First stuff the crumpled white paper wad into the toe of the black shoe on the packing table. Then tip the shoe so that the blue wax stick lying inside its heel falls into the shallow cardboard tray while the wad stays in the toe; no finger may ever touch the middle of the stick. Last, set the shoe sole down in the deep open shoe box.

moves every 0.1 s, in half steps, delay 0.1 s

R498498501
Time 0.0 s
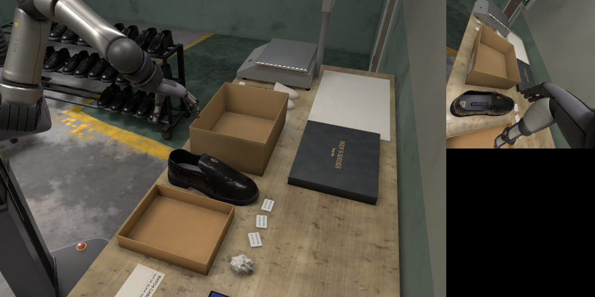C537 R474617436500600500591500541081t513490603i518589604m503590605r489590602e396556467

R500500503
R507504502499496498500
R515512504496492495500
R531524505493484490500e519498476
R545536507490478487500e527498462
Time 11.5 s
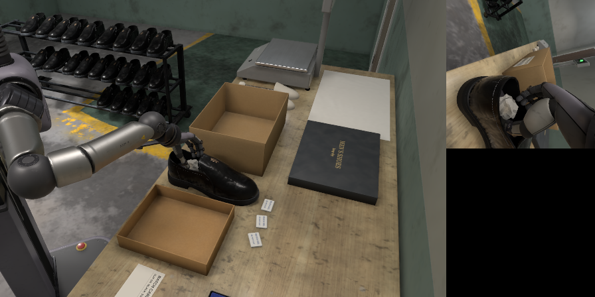C537 R481665453535593486536500593043t512512604i518566605m503569605r490569603e409619383

Ri500504501
Rt501495501i500505501
hold
Ri500505500
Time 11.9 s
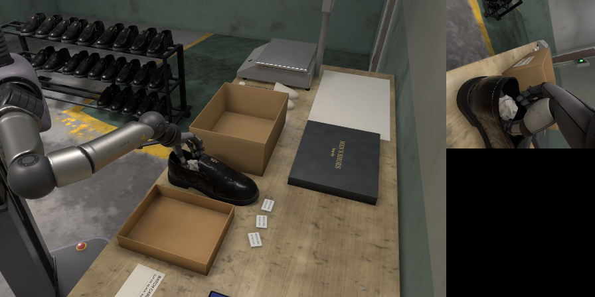C537 R481665453535593487536500593043t512512605i517567606m503569605r490569603e409619383

Rt501494500
R498496501i500506499
R497480502498498501500t501493500
R494462502497496500500t501490499i501509499m500503500r500503500
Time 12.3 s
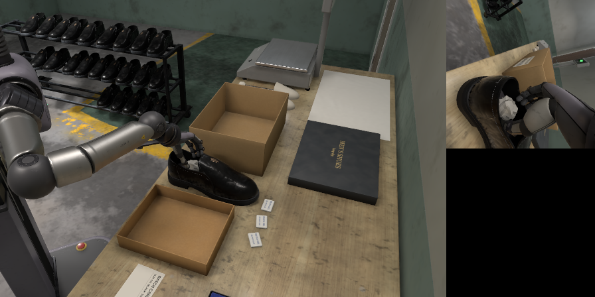C537 R481665453535593486536500593043t512512605i517567606m503569605r490569603e409619383

R494450505494492499500t501480498i501519499m500511500r500511500
R494452502491486502500t500478497i500517499m500519500r500519500
R498462501486476501500t500486499i500510500m500517500r500514499
R502472499482468503500t499495500i500504500r500509499
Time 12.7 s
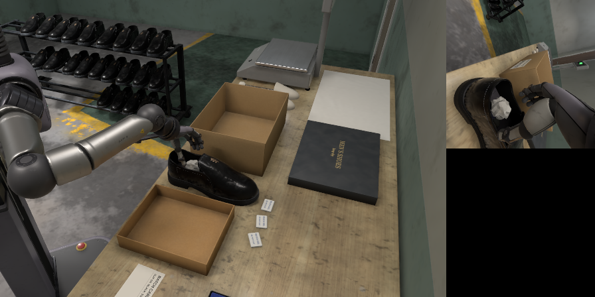C537 R481659453535592486533502594076t513494604i518585605m503580606r489580603e409618383

R504482499480460503500i500501500r500504499
R506486498477458502500
R506490498475456504500r500501500
R506490498474454502500
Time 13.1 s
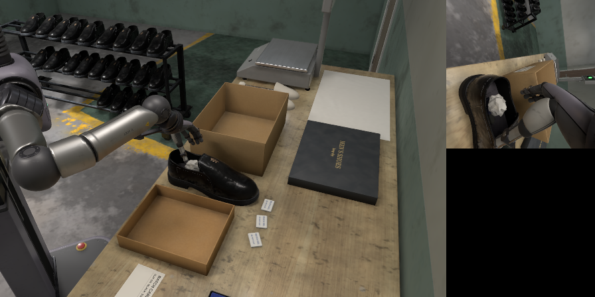C537 R481656452537591483515512598081t513489603i518589604m503590605r489589602e412614385

R506492498474454502500
R505492496474454502500
R505492496472454503500
R505492496474454505500
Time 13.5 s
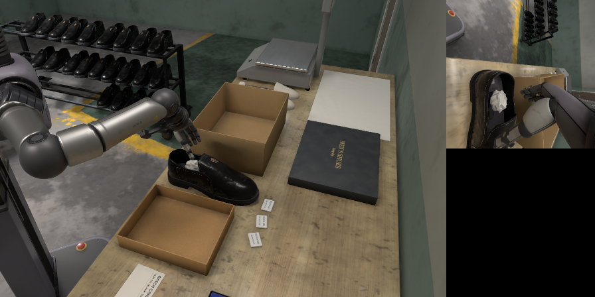C537 R482654451540589480491525596081t513489603i518589604m503590605r489590602e416609388

R505492496474454505500
R505492496475456504500
R506492495474456502500
R506492495474456502500
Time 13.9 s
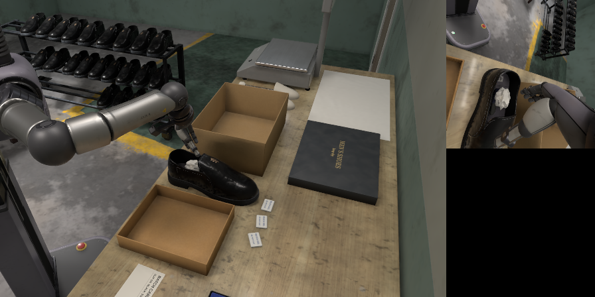C537 R483653450543587478468538587081t513489603i518589604m503590605r489590602e420604392

R505492496474454502500
R505492496472454503500
R505492496472454503500
R505492496474454505500
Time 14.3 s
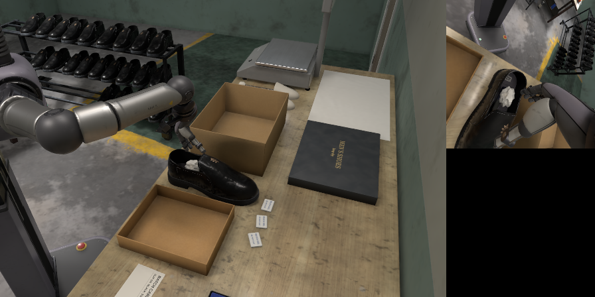C537 R485652449548585477449548571081t513489603i518589604m503590605r489590602e423600397

R506490495475456504500
R506490495475456504500
R506490495474456502500
R505492496474456502500
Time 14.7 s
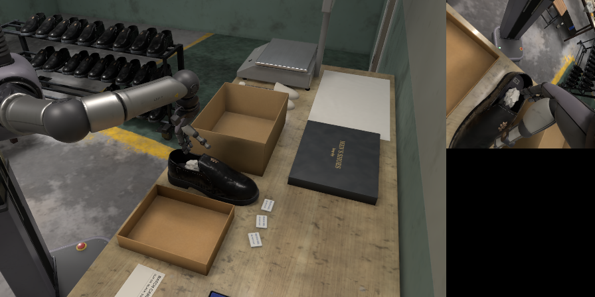C537 R486651449551583478433555550081t513489603i518589604m503590605r489590602e426597401

R503494498481468502500
hold
R499498498496492501500
hold
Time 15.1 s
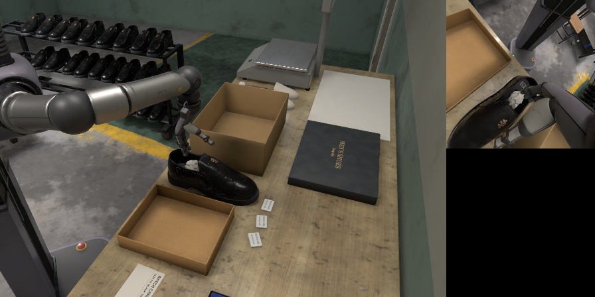C537 R487650448555581479425559530081t513489603i518589604m503590605r489590602e427595405

hold
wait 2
Rt500498499i500504498m500501499
Rt500491496i500511494m500507496r500504498
Rt500485491i500515491m500512493r500511494
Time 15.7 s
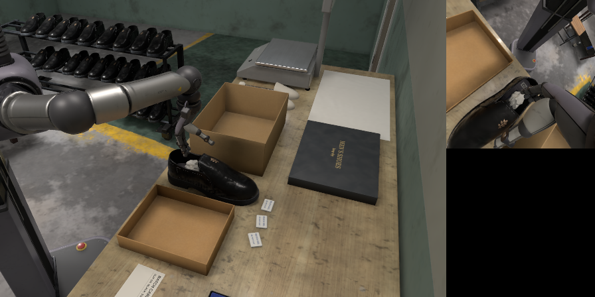C537 R487650448555581479424559529081t513489603i518590604m503590605r489590602e427595405

Rt499483488i500518488m500517489r500514491
Rt498488490i500513490m500511492r500514490
Rt500494494i500508493m500509493r500508494
Rt501498497i500506494r500507494
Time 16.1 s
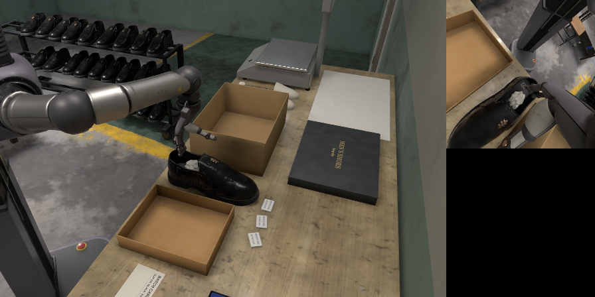C537 R487650448555581479424559529081t512471592i518605596m503606595r489604593e427595405

Ri500506494
Ri500505494
Ri500504495
Ri500503496
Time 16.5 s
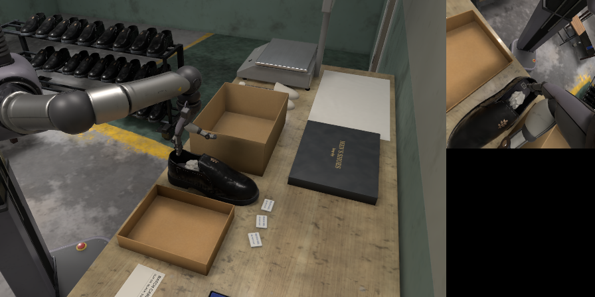C537 R487650448555581479424559529081t513469589i517610592m503611591r489611588e427595405

Ri501503496
Ri501502496
hold
hold
R498520501i500499500e503514498
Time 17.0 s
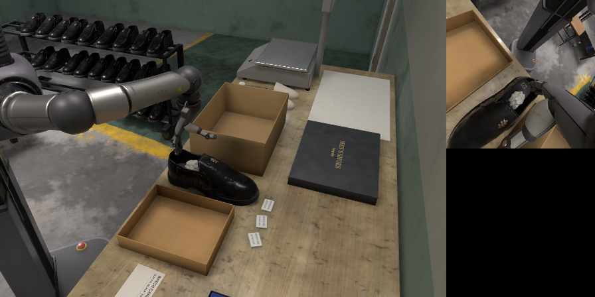C537 R487650448555581479424559529081t513469589i518611589m503611591r489611587e427595405

R498540501
R500558500499500498500
R503558500498500494500
R506548498495500486500
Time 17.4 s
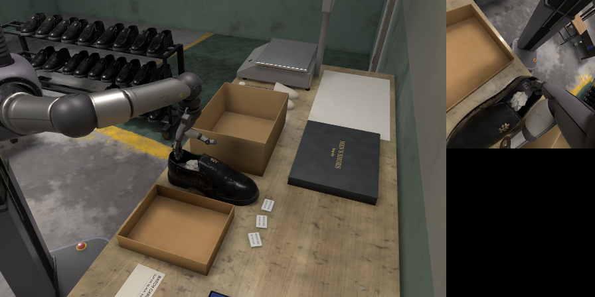C537 R487656448555581479425559529081t513469589i518610590m503611591r489611587e428597404

R512532496492500476500
R517514492488500467500
R524500492485498459500
R529494489484498455500
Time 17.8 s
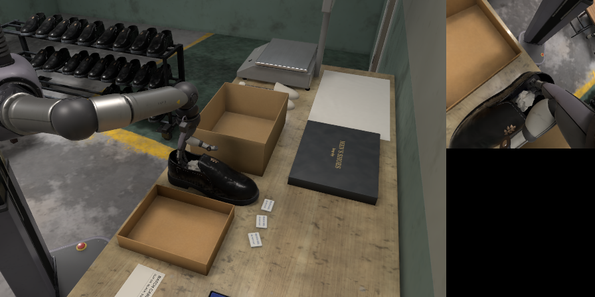C537 R489661447562574476431567527081t513469589i518610590m503611591r489611587e428598404

R533494488481500452500
R538496484481500452500
R541498485481500452500e500506497
R539500486481498452500
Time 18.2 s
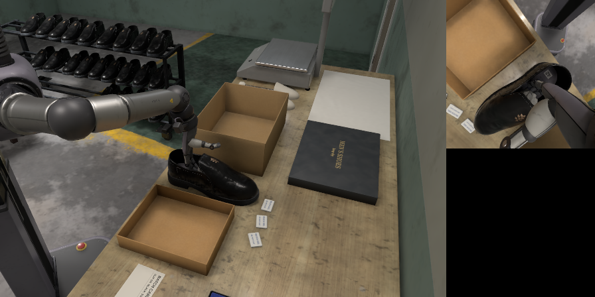C537 R495660444578555469449584519081t513469589i518610590m503611591r489611587e427597403

R533502488483500453500
R524502492483500453500
R515500496483500450500
R509500498483498450500r499499501
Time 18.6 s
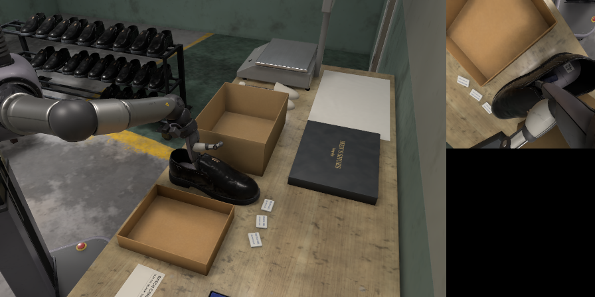C537 R501660441589528465474596509081t513469589i518610590m504611591r490611587e427598403

R504498499482498449500
R503500498483500450500
R506502498483500450500
R509504498481500452500r498500501e522520523
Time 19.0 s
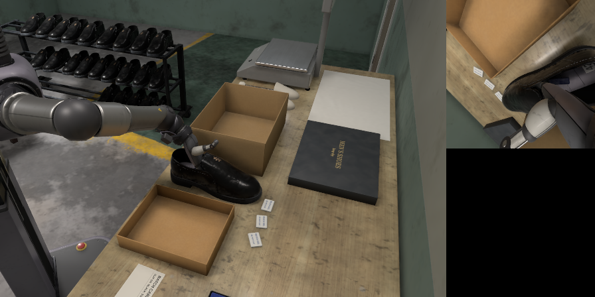C537 R502659441593501464499600500081t513469589i518610590m503610591r491611588e429599404

R509504498480498450500
R504502499480498450500
R503500500481498452500r498500500e530506550
R500498500488498464500
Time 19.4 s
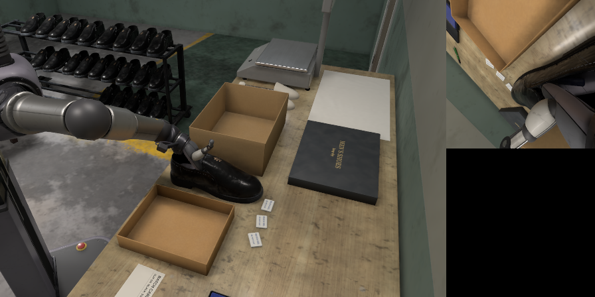C537 R503658441591477465521597491081t513469589i518610590m503610591r490611588e432602409

R500496503
hold
hold
R498500501499500498500
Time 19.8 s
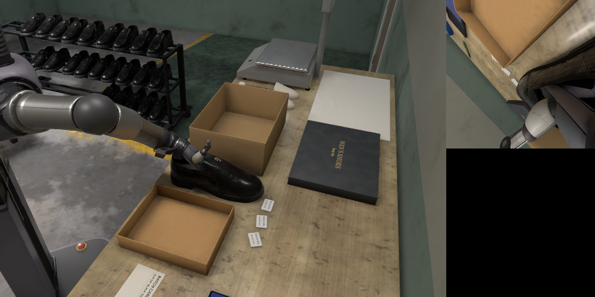C537 R503658441586462467536592486081t513469589i518610590m503611591r489611588e435602413

Rr499499499
hold
hold
hold
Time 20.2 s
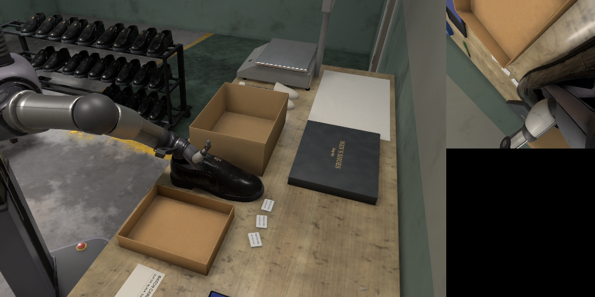C537 R503658441586462467536592486081t513469589i518610590m503611591r489610587e435601414

R491494504504500512500e492478496
R480488507509500526500r500501501e484460495
R471482511513500538500
R465480513517500542500
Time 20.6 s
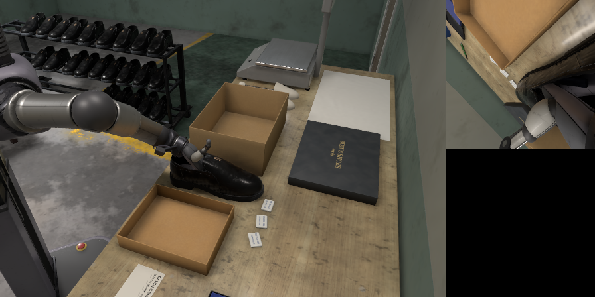C537 R502658441589469466529595488081t513469589i518610590m503611591r489611587e434599413

R462478516517500542500
R459476518517500540500
R451472524513500535500
R443466527511500529500
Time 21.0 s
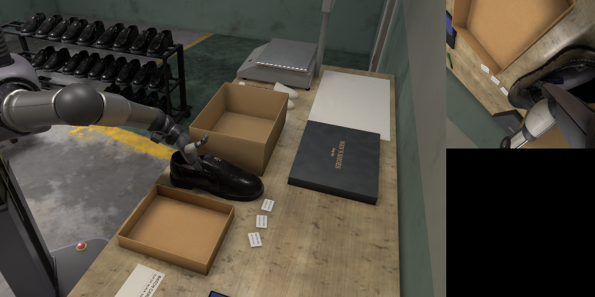C537 R497655443593492464507600497081t513469589i518610590m503611591r490611588e430593409

R440458530507500520500r500499500
R439448533505500514500
R445438536e481474494
R453430537e484472502
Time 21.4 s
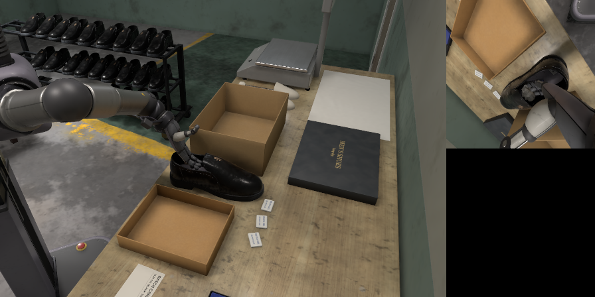C537 R488649447593504464496600501081t513469589i518610590m503611591r489610588e425589406

R467444529r500501500
R482464519
hold
hold
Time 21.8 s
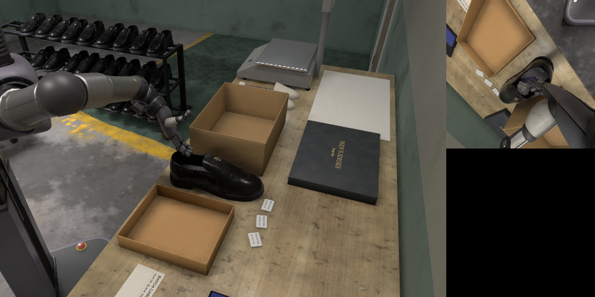C537 R483642451593505464495600502081t513469589i518610590m503611591r489611588e423585406

hold
hold
R513516498505494514500
R528534494508490527500
R540548490511486539500
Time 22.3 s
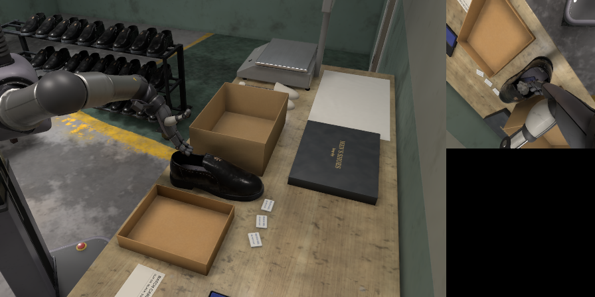C537 R483642452593506465494600502081t513469589i518610590m503611591r489611588e423585406

R545554487512484543500
R546552488513484540500
R546550488512486536500
R547544490510490527500
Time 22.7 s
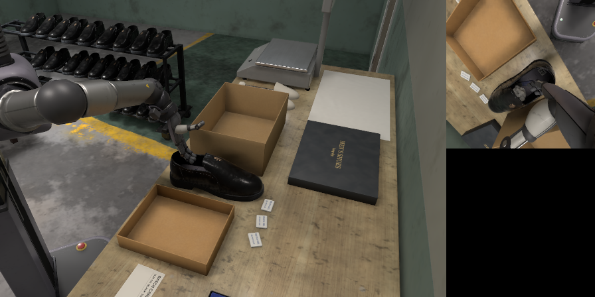C537 R490650450592527473473596506081t513469589i518610590m503611591r489611588e423589404

R547540490507494520500
R550532490504496509500e520518513
R550524490500498500500e518516514
R546516488496500485500
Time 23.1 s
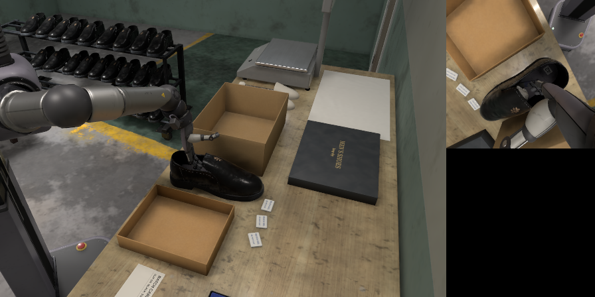C537 R497657448589540478461592509081t513469589i518610590m503611591r489611588e426591405

R540510490492500473500
R527506492491500462500
R516502495489500456500
R508502497489500451500
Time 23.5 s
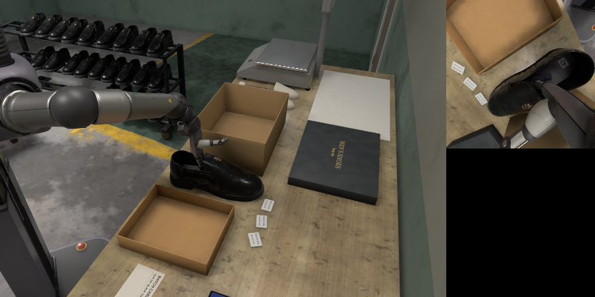C537 R504659446593530477470595507081t513469589i518610590m504611591r489611588e428593407

R505500496489498448500
R504500495489498448500
R504500495489498448500
R504502492489500448500e518532507
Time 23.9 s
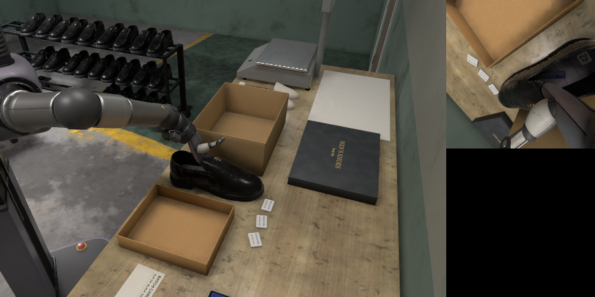C537 R506659445597504476496600500081t513469589i518610590m503611591r490611588e429595407

R505504494489500448500e523526520
R502504496489500448500e533490568
R500500497489498451500e538450624
R500494500491498462500e530444625
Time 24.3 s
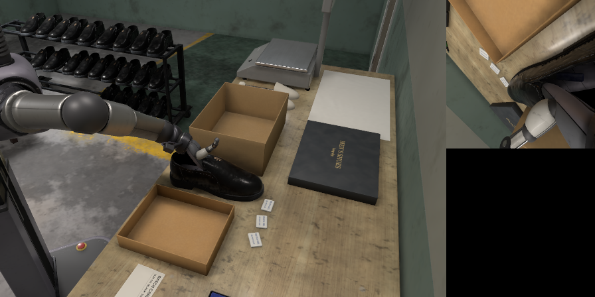C537 R507659444594477476522597494081t513469589i518610590m503611591r489611588e432598410

R500490500
hold
hold
hold
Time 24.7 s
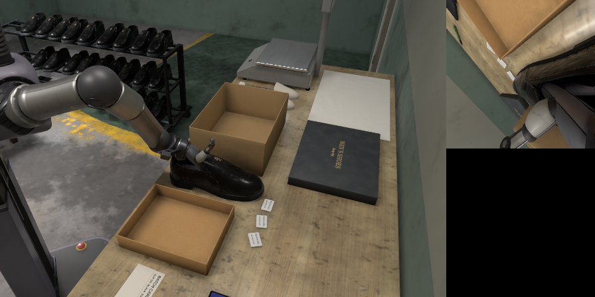C537 R506658444590461479538592491081t513469589i518610590m503611591r489612588e436591425

hold
Rr500499500
hold
hold
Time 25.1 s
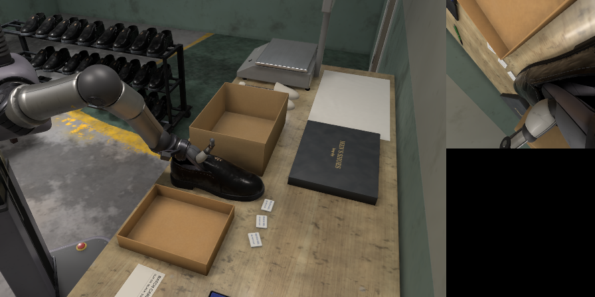C537 R506658444590461478538592491081t513469589i518610590m503611591r489611588e436591426

hold
R491494502502500513500
R481488502506498528500
R472484503508498541500
R466480505510498547500
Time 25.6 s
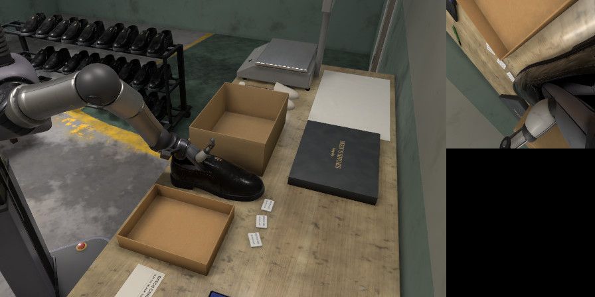C537 R506658444591466478533594492081t513469589i518610590m503611591r490611588e435589425

R462478509512498546500
R457476512509498543500
R448472514509500536500
R439466515506500528500
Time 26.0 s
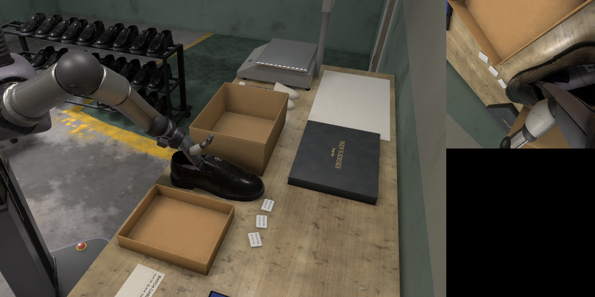C537 R501656444597490478510599497081t513469589i518610590m503611591r490611588e428579421

R436458521504500519500
R435448523502500513500
R440438530e446452498
R448430531501500504500
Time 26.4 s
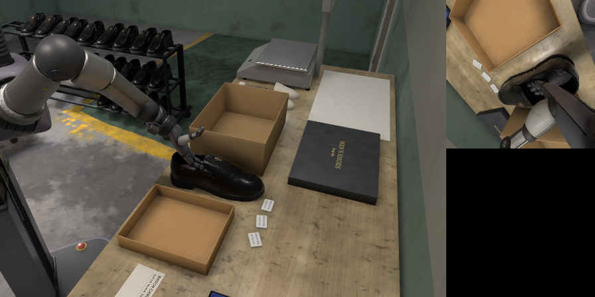C537 R492650447598503478497600500081t513469589i518610590m503611591r490611588e420571420

R464444525
R479464516
hold
hold
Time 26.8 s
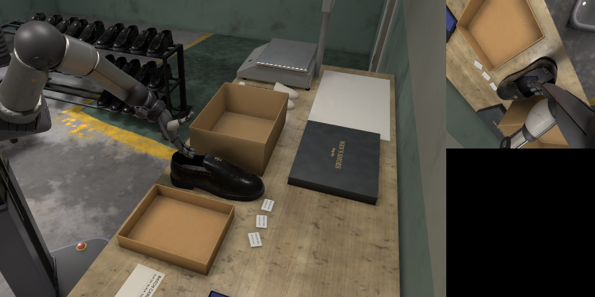C537 R485642451597505478495600501081t513469589i518610590m503611591r490611588e413565420

hold
hold
hold
R502498496510510507500t500503503i500495504m500495504r500496503
R506496491521520514500t500504505i500494505r500495504
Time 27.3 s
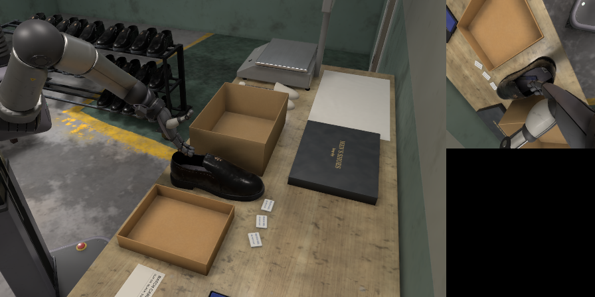C537 R485641451597505478495600501081t513469589i518610590m503611591r490611588e413565420

R508496484531528522500t500504504i500494504m500494504
R510494483535530524500t500503503i500494504m500495504r500496504e493510468
R510494480536532525500m500495503r500496503e497516462
R511494482536532525500t500502501i500497502m500497502r500496503e500520460
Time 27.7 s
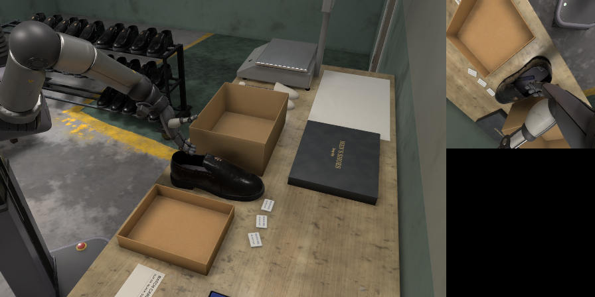C537 R486641449593517468487598514081t513473594i518603595m503604596r490605592e412565418

R511494482536532525500t500503501i500499501m500498501r500497502e501524462
R511496482535532527500t500504502e505528464
R512498486536532525500t500502501
R511500492536532525500t500508504i500494502m500497501
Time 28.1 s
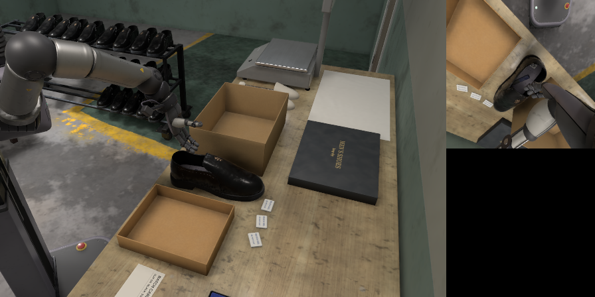C537 R488641445584536458479591535081t513477595i518600597m503601598r490601595e412568412

R512504496536532525500t500501501i500499500m500501500
R511506502536532525500t500507503i500495502m500497501
R512508506536532525500t500497499i500503499m500501500
R513510508536532525500
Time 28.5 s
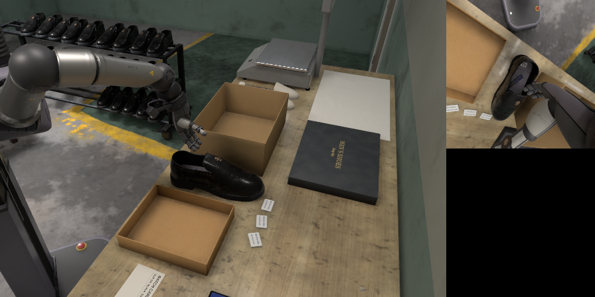C537 R489642444570555454475579556081t513482598i518597598m503600599r490601595e414573408

R512510509535532527500
R513512508535532527500
R513512508536532525500
R513512508536532525500
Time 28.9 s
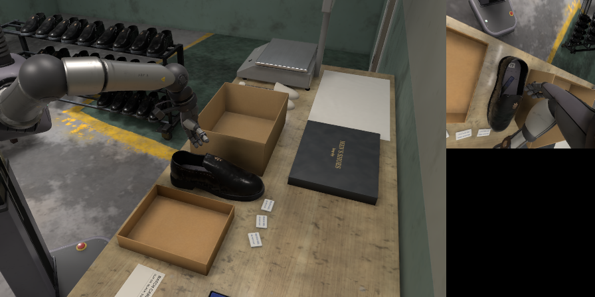C537 R491645445553572455476563574081t513479597i518600597m503600599r490601595e418578407

R513512508536534525500
R513512508536532525500
R513512508536532525500
R512512506536532525500
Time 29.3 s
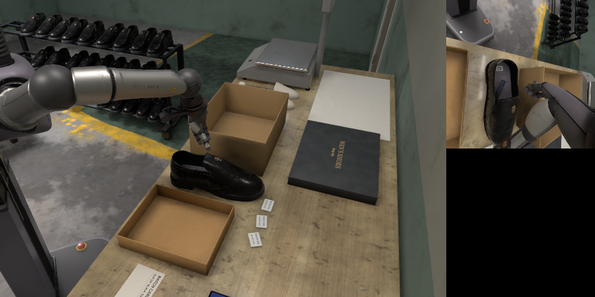C537 R492647446536586463483545588081t513478597i518600597m503600599r490601595e421583406

R512514506536532525500
R512514506536532525500
R512514506536532525500
R512514506536532525500
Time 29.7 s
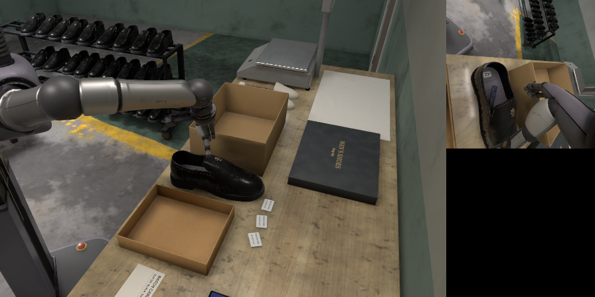C537 R494650447518595476494526596081t513478597i518600597m503600599r490601595e424588406

R514514505536534525500
R512516503535532527500
R512516503535532527500
R510516503534530525500
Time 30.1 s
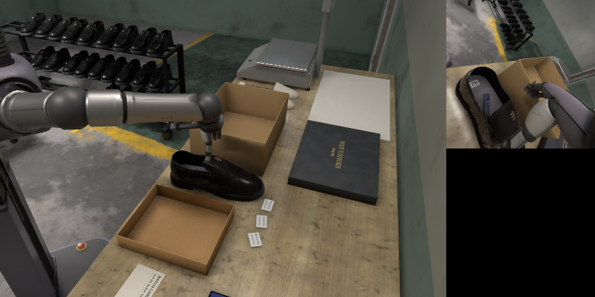C537 R496652448502600493509507599081t513478597i518600597m503600599r490601595e427593405

R508510504525524516500
hold
hold
R497498502503502500500
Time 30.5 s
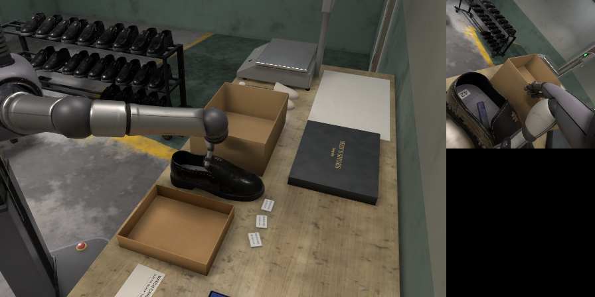C537 R497655449491599508522494597081t513478597i518600597m503600599r490601595e428598404

hold
hold
R503528500506498511500
R509554498511498522500
